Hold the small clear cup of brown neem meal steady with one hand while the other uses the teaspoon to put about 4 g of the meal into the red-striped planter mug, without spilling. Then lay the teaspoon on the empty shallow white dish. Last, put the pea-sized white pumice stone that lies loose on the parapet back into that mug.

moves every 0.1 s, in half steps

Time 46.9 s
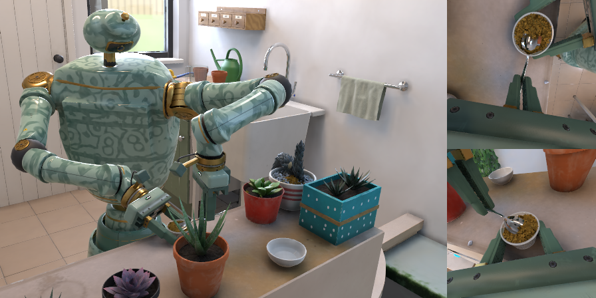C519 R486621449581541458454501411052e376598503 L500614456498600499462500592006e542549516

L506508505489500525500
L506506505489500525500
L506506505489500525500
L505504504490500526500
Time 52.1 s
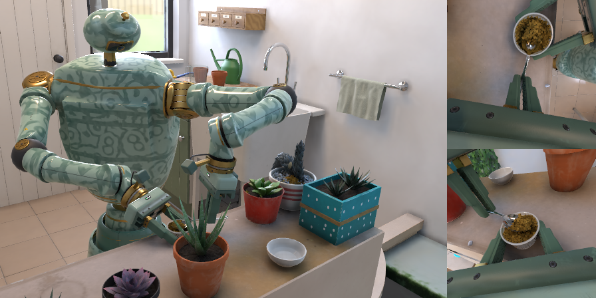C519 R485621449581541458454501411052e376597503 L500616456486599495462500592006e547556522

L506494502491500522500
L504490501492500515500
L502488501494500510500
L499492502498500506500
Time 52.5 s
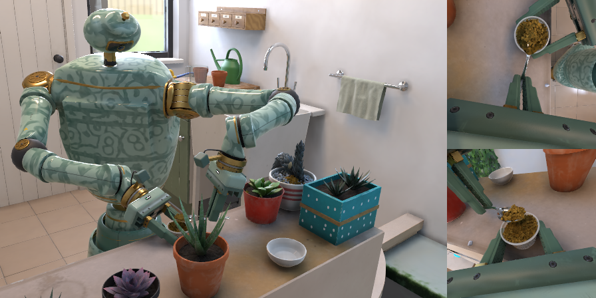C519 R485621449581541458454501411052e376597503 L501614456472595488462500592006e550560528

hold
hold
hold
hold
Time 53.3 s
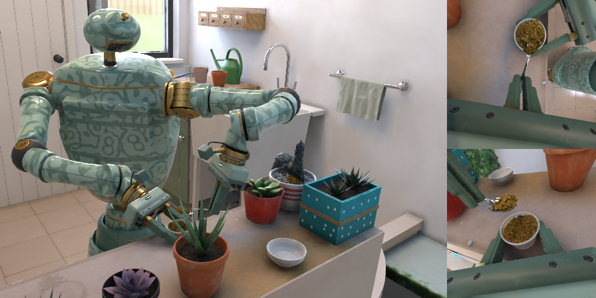C519 R485621449581541458454501411052e376598503 L502609458471595487459500591006e551560530

L509454514500490503500
L511448518499488502500
L511446518499488502500
L511448518499488502500
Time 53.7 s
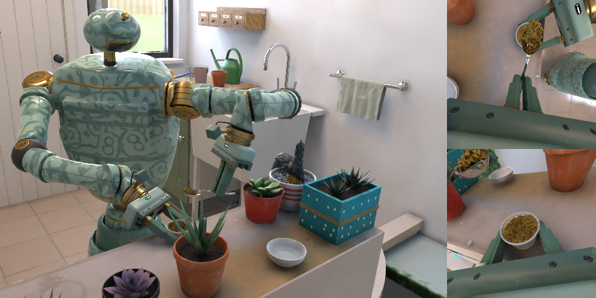C519 R485621449581541458454501411052e376598503 L505599461470594483451500587006e552561535

L514454520500486503500
L516460525500484503500
L519470530499480502500
L522478535500478500500
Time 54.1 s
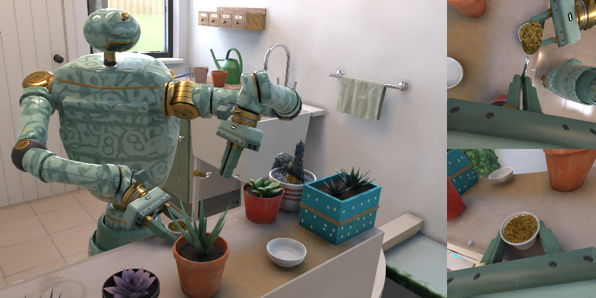C519 R485621449581541458454501411052e376598503 L509590466471593479441500580006e554564540

L525486541500474500500
L527494542500470500500
L528498544500468500500
L528498544501468498500
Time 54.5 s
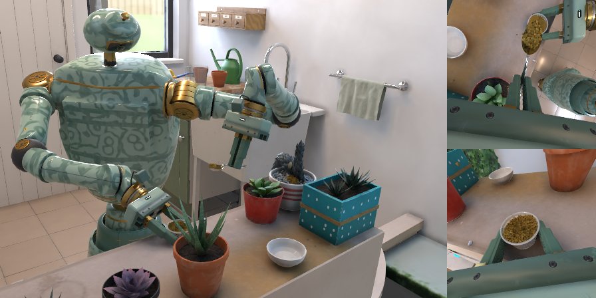C519 R485621449581541458454501411052e376598503 L515588475476593472424500565006e555572549

L528500544501468498500
L527500542501468498500
L527500542503466500500
L525500541502468501500
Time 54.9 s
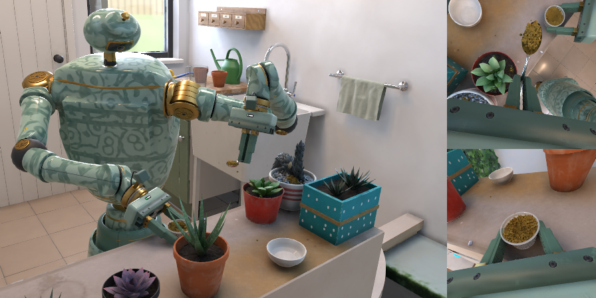C519 R485621449581541458454501411052e376597503 L521588484483593468410499545006e555580556

L527500539500468500500
L525500538501468498500
L525498538501468498500e497506537
L524498537501468498500e497500540
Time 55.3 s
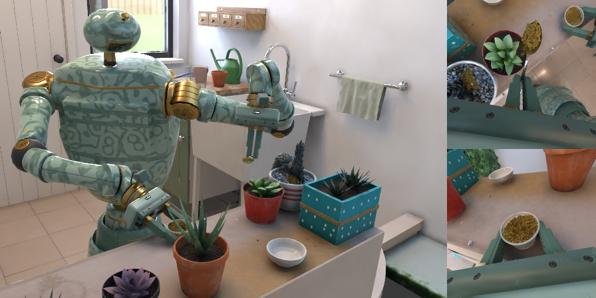C519 R485621449581541458454501411052e376598503 L527588493491593464402499521006e554584564

L525500535501468498500e495498539
L525500535501468498500e494494537
L525500532501468498500e494492537
L523500531500468500500
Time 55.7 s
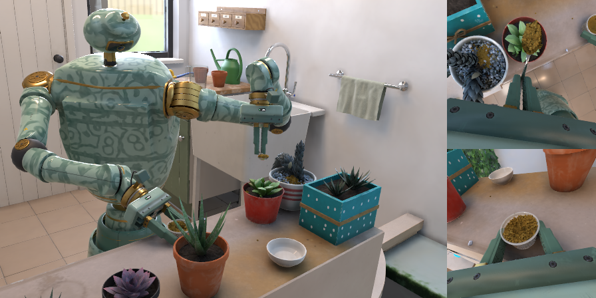C519 R485621449581541458454501411052e376597503 L533588500501593464400500497006e553583573

L523506528500468500500
L522510527502470501500
L521512524502474501500e491498535
L520516523502476504500
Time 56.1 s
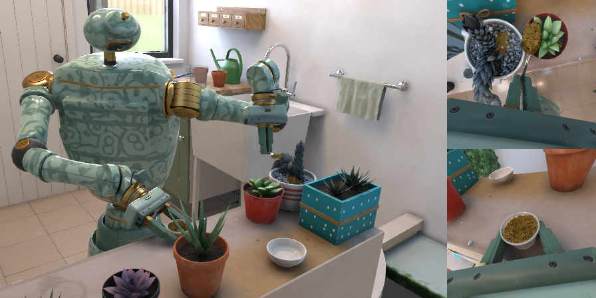C519 R485621449581541458454501411052e376597503 L538591506508594465403499474006e551584580

L515514519503480508500
L511510515505486515500
L509506511507492522500
L506500508507496528500
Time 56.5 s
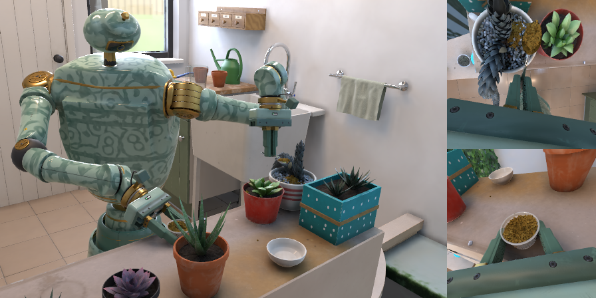C519 R485621449581541458454501411052e376597503 L541593509501595470408489463006e549585583

L505494504508496534500
L503492503508498536500
L503492503508498536500
L503492503506496535500
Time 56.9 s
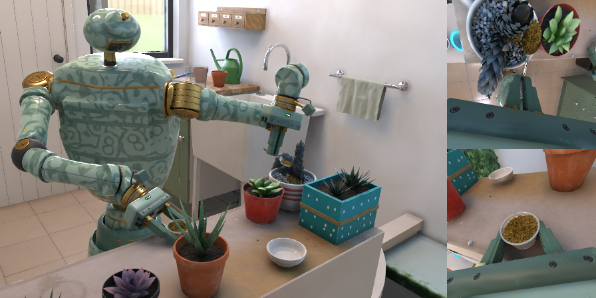C519 R485621449581541458454501411052e376597503 L542592509476594476414468460006e550584581

L503490500506494535500
L501490498505494537500
L501490498502494537500
L501490498501492535500
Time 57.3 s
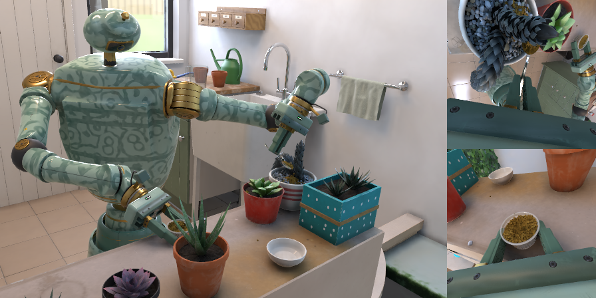C519 R485621449581541458454501411052e376597503 L542590509451585478428447455006e551584579

L501490498501490535500
L503492497501488535500e498512496
L503492497501488535500e497514497
L501490496501488535500e497514497
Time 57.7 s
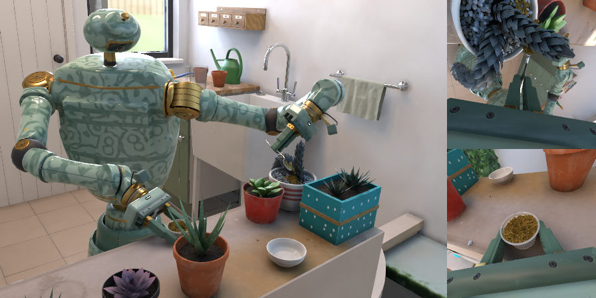C519 R485621449581541458454501411052e376598503 L543588508432569475449431449006e550587578

L501490496502486534500e495514503
L501490496502484534500
L503490497501484535500
L504492495502484534500
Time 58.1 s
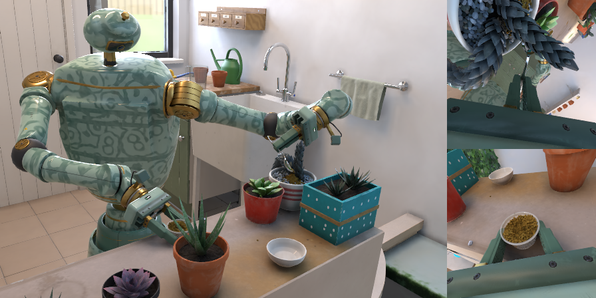C519 R485621449581541458454501411052e376597503 L544586507419549467475422443006e549592577

L504492493501482533500
L502490494501482533500
L502490494502482531500
L502492494503484527500
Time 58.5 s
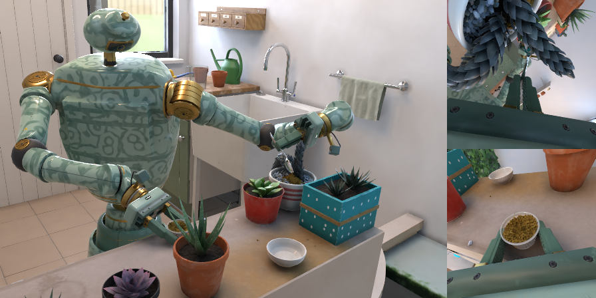C519 R485621449581541458454501411052e376597503 L545584506415530457503420440006e545601575

L503494497503486521500
L503494497501488517500
L501496498501492511500
L500498500500496506500
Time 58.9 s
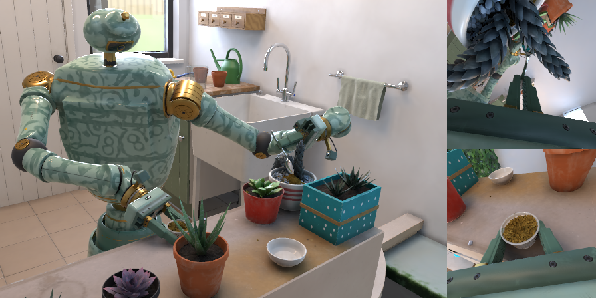C519 R485621449581541458454501411052e376597503 L545583505415519450518423440006e542607574

L500498500
hold
hold
hold
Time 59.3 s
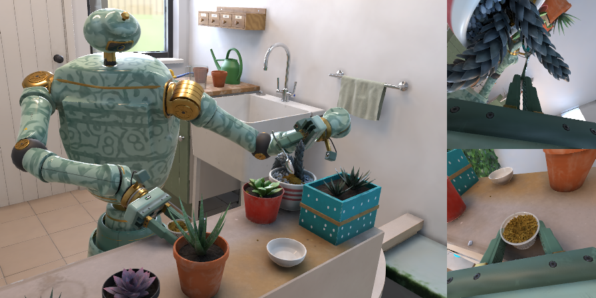C519 R485621449581541458454501411052e376597503 L545583505416518450519423440006e542608574

R500498500500500500522 L497500503498504493500
L496500505498508487500
L495502506496512480500
R499500502 L495502506496514475500
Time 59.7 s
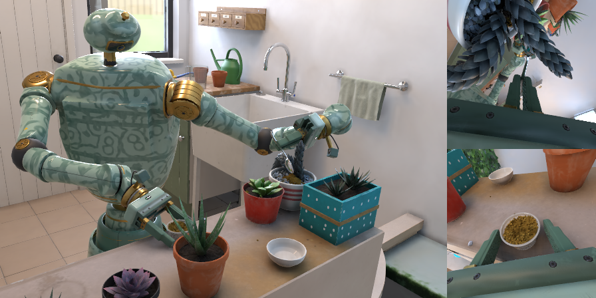C519 R486621449581541458454501411074e376597503 L545584506415527455506420441006e544604575

L495502506495516472500
R499498502 L493504508495518469500
R493494505 L495504509497516468500
R484490510 L496504507497516468500
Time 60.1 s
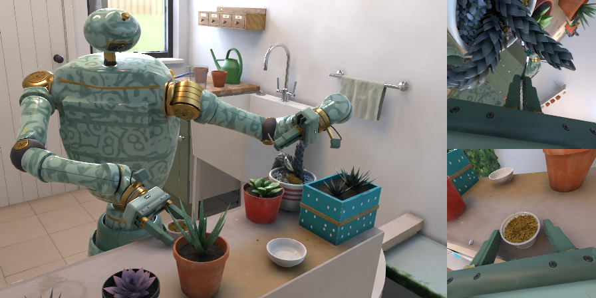C519 R484620449581541458454501411074e375598503 L544585507418545464480419445006e548595577

R474484514 L495504506495516466500
R467478516 L495504506495514466500
R460468521 L496504505496512465500
R456458523 L496504505496510465500
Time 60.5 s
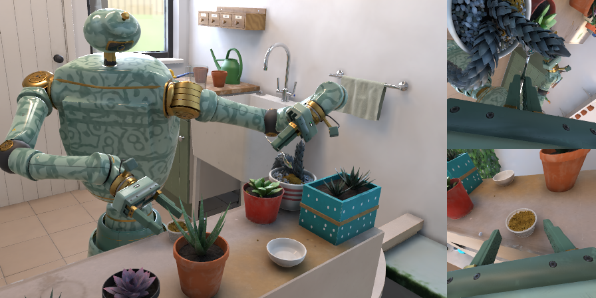C519 R477615453581541458454500411074e366598502 L543586508429564470454426451006e550588579

R457450521 L496498502497510468500e504484501
R459444520e452472485 L496490499498508469500
R463442518 L497478492500506473500
R466444518 L496464483500502479500
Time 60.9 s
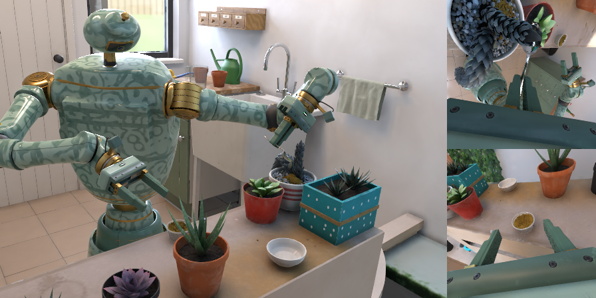C519 R468603458581541458453500412074e355594499 L542583506444578472436438455006e551583578

R473452516 L494452473503498481500
R477464511 L493444462505494483500
R486482507 L491450447506492484500
R495492503 L489460431507490483500
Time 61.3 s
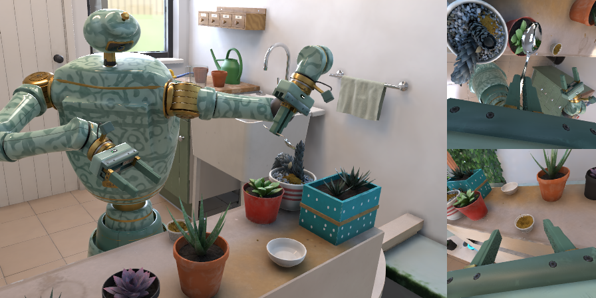C519 R464597460581541458454500411074e350590498 L540573499454585473431447451006e555574567

L488476420510486480500
L486488410511486478500
L484496403513484477500
L484502400513484477500
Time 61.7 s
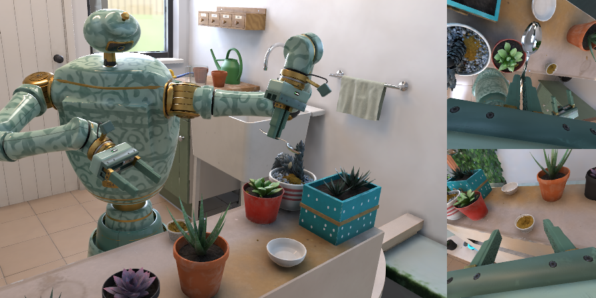C519 R464597460581541458454500411074e350590498 L536570476474594479430466437006e555565547

Re500500500 L485502402513484477500e480452405
L485504405516484476500e469440411
L489506413514484478500e465440421
L491516425513488482500e465454437
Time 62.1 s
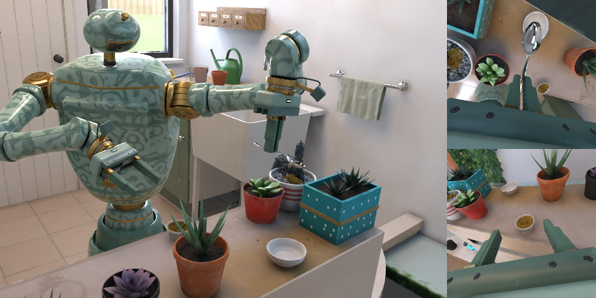C519 R464597460581541458454501411074e350590498 L532572456492599489433486427006e549553528

L495528442509490487500
L494538458506492490500
L497548473504496493500
L499556483501496496500
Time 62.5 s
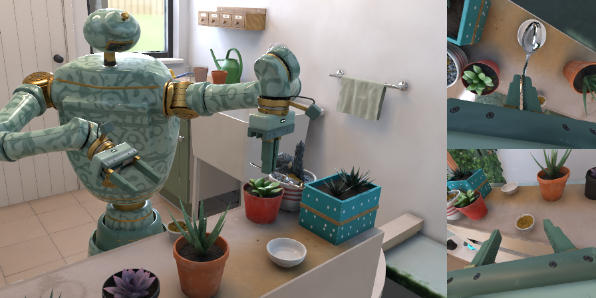C519 R464597460581541458454501411074e350590498 L531581447500600494436495423006e543550519

L501558487501496498500
L498558487501498498500e498510496
L498558487503498497500e497502495
L496556489503498497500e495502493
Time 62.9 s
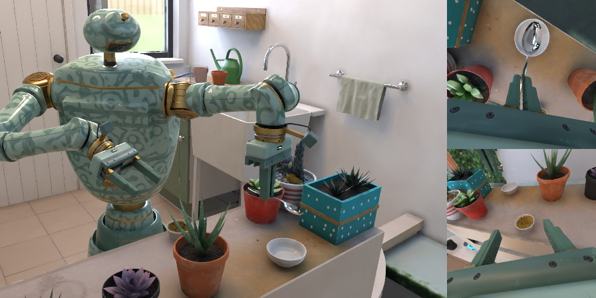C519 R464597460581541458454501411074e350590498 L530594444502600496438498422006e543552517

L498552490e495500493
L499548492501498498500
L498538493501498498500
L497528495
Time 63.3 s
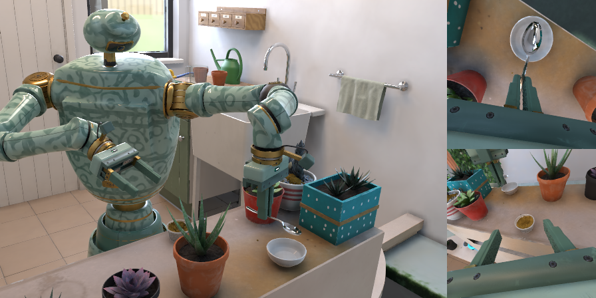C519 R464597460581541458454501411074e350590498 L530604442503600497439500421006e542553515

L500514497
hold
hold
L499498502
L499500502
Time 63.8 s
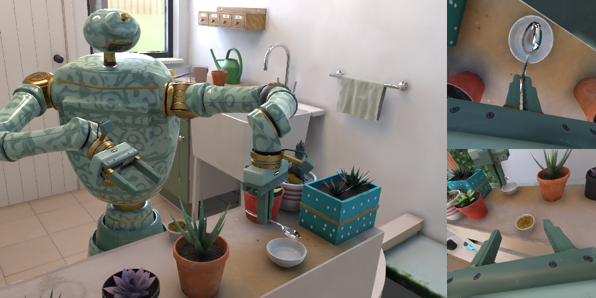C519 R464597460581541458454501411074e350590498 L530605441503600497439499421006e542554515

L497508500e498496496
L498518499e498496496
Re497500500 L498526496e495496493
L498530496e497500492
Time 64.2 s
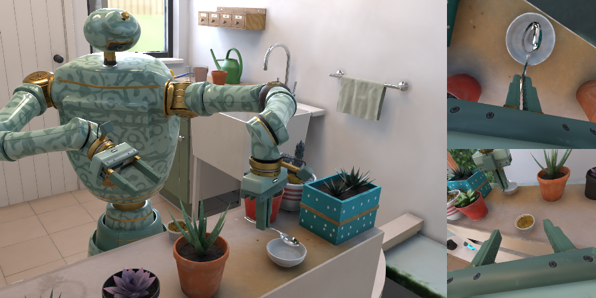C519 R464597460581541458454501411074e350589499 L530610440503600497439500421006e541553514

L498528496e500500494
L500524497e498500493
L501518498e498500493
L501514498e498500496
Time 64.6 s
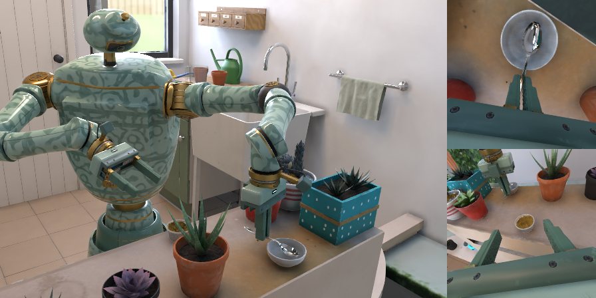C519 R464597460581541458454501411074e350590498 L530616440503600497439500421006e540553513

L501510498e498500496
L503506500e500496497
L502502501
L500500503500500500514
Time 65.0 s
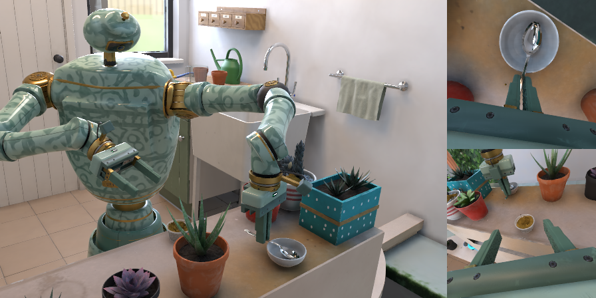C519 R464597460581541458454501411074e350589498 L530617439503600497439499421006e540553512

hold
L500500500
hold
hold
hold
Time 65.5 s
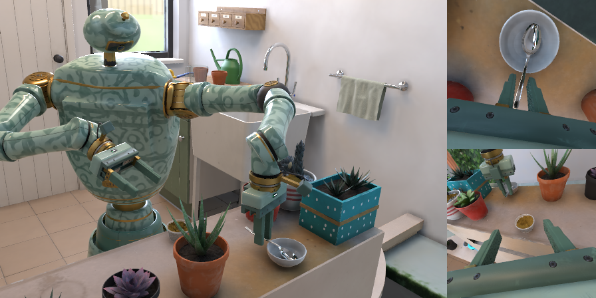C519 R464597460581541458454501411074e350589498 L530617439503600497439500421020e540553512

L500488503
L499478502
L493470502
L483468504500502500540
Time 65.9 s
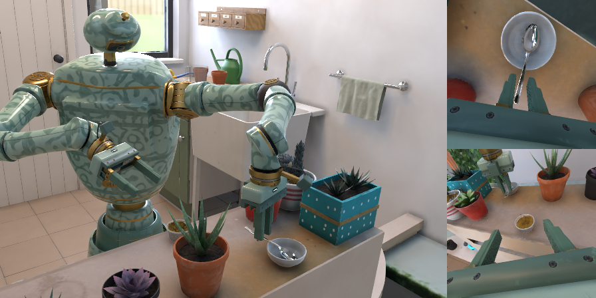C519 R464597460581541458454501411074e350589498 L530613439503600497439499421020e540551513

L468470506501506498540
L452472509500508500540
L436480513500510500517
L423488515502512501500
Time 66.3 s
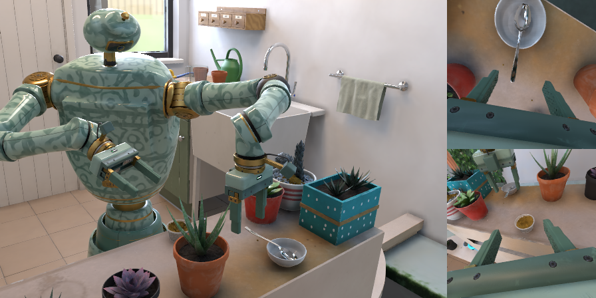C519 R464597460581541458454501411074e350589498 L520608441503600497434500424077e539548513

L415494515502514501500e489494488
L409496516502514501500e486498482
L410498517500514503500
L413500517500514503500
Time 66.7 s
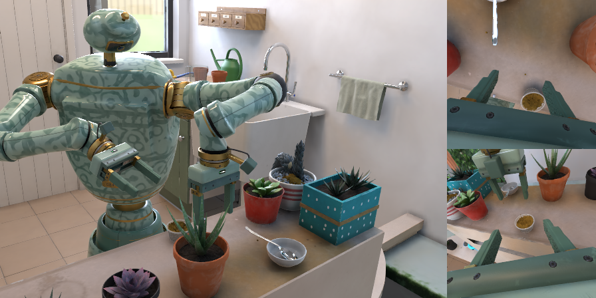C519 R464597460581541458454501411074e350590498 L500607445503600497427500432077e536547509

L420502515502512501500
L433502513500510500500
L448502510499508502500
L464502508500506503500
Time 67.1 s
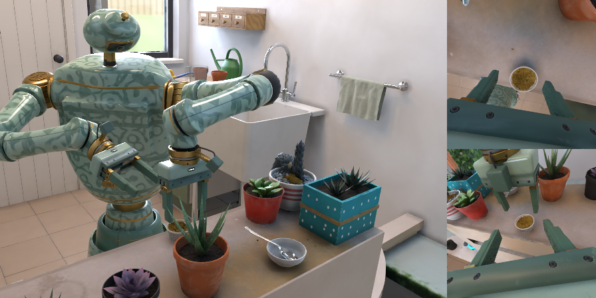C519 R464597460581541458454501411074e350589498 L485608448502600497422500438077e531544505

L480502504502504501500
hold
hold
hold
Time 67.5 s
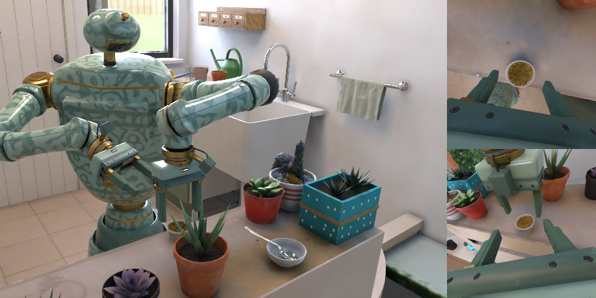C519 R464597460581541458454501411074e350589498 L483608448502600498420500439077e530544504

hold
L499512502500504500500
L499526504500510500500e504520495
L499536504500512500500
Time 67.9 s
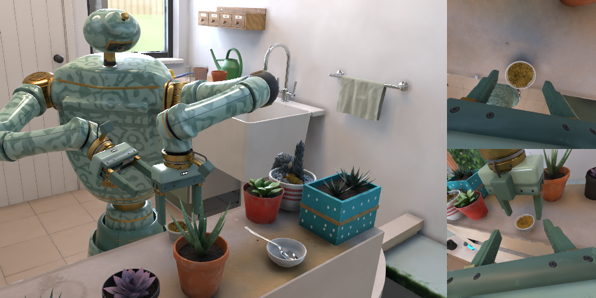C519 R464597460581541458454501411074e350589498 L483611449502600498418500442077e530546503

L500542503499514502500
L500540503499512502500
L499532504500506500500e497500495
L499524502e495496493
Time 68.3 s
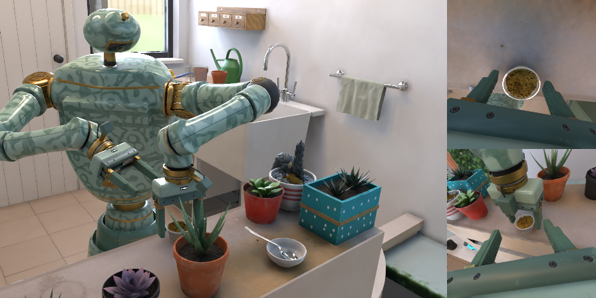C519 R464597460581541458454501411074e350589498 L483620449501600498414500449077e530549503

L499514502e497500497
L502508501
hold
hold
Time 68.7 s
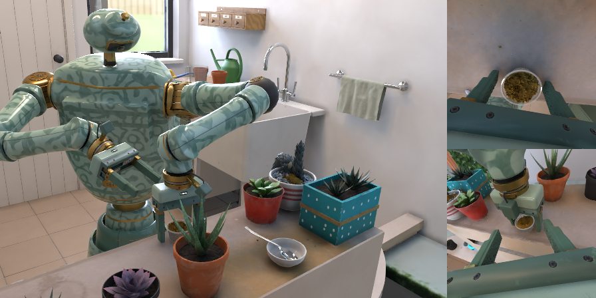C519 R464597460581541458454501411074e350589498 L483622449501600498414500449077e530549502

L499498502500502500497
hold
L499498502500500500497
hold
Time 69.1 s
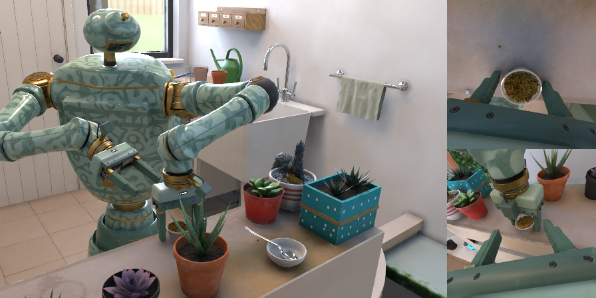C519 R464597460581541458454501411074e350589498 L483622449501600498414500449071e530549502

L500498500500500500497
hold
L499500502500500500497
hold
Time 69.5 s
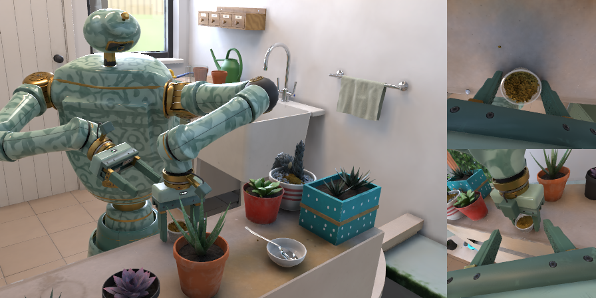C519 R464597460581541458454501411074e350589498 L483622449501600498414500449065e530549502

L502498501498500499497
L502498501
L499498502500500500497
hold
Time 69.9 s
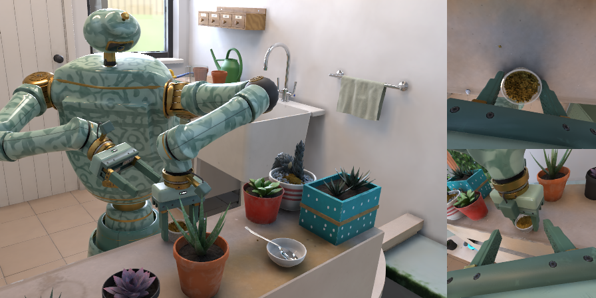C519 R464597460581541458454501411074e350589498 L483622449502600497414500449059e530549502

L500500500500500500497
hold
L502498501500500500497
L499498502
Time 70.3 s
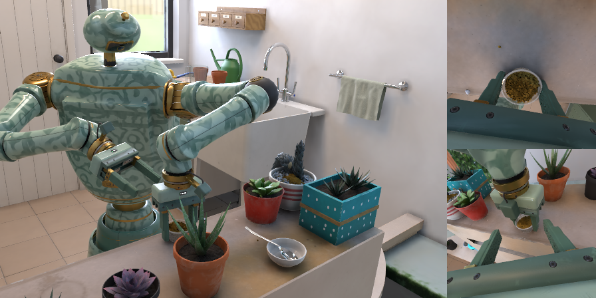C519 R464597460581541458454501411074e350589498 L483622449502600498414500449056e530549502

hold
hold
L502498501499500502497
hold
